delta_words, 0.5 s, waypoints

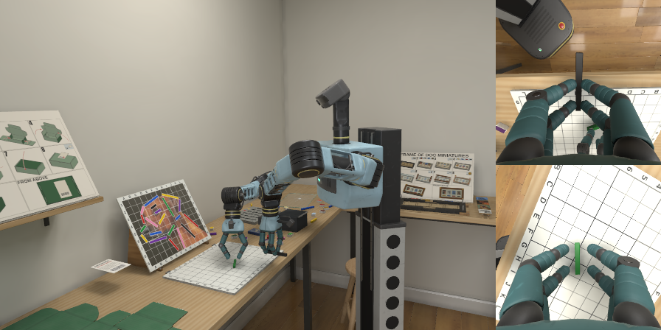R -75 535 1316, -1 96 -28, -100 0 3, 25, tips 19 -21 131, 19 20 131, -19 22 131, -19 -21 131. L 65 515 1298, 0 100 0, -51 0 -86, 5, tips 19 11 131, 19 -10 131, -19 -10 131, -19 11 131. Base. Camera 585, -1 15 99, 100 4 0

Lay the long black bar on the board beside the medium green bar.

R left 18 up 17 away 152 tipaway 9 open 1t500500500i500500500m500499500r500500500 L left 14 away 21 cw 40 close 5t500496498i500509496m500509496r500491496 B500500500
